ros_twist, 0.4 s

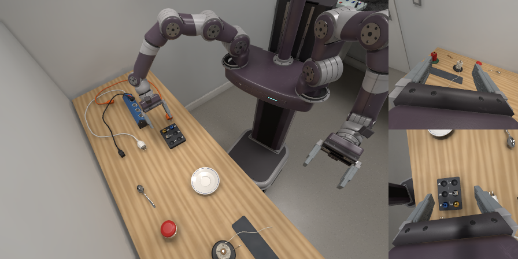R 495 -319 945, 14 52 -84, 97 -25 0, 94. L 402 360 1096, 99 -6 -16, -5 -100 5, 94. Base. Camera 803 296 1719, -38 -46 -80, -65 75 -12

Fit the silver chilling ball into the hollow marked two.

right_twist: {linear: {x: -0.002, y: 0.000, z: 0.003}, angular: {x: -0.01, y: -0.02, z: 0.00}}
right_gripper: {position: 0.094}
left_twist: {linear: {x: -0.001, y: 0.000, z: 0.000}, angular: {x: 0.00, y: 0.00, z: 0.00}}
left_gripper: {position: 0.094}
cmd_vel: {linear: {x: 0.000, y: 0.000}, angular: {z: 0.000}}
